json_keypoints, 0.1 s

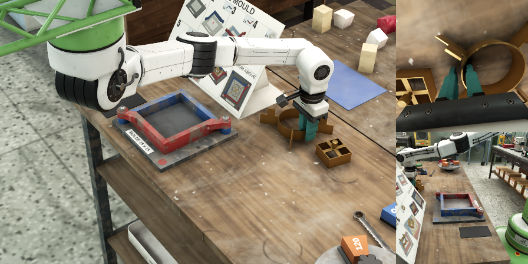R 954 10 21, 0 0 -100, 12 99 0, 20. Base. Camera -93 -952 1164, 45 63 -63, 81 -58 -1
{"arm": {"points": [954.2, 10.6, 140.7, 951.6, -9.5, 20.7, 956.3, 30.3, 20.7]}, "base": [0.0, 0.0, 0.000]}

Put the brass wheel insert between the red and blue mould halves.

{"arm": {"points": [953.7, 11.6, 138.9, 951.4, -8.4, 18.9, 956.0, 31.4, 18.9]}, "base": [0.0, -0.1, 0.000]}
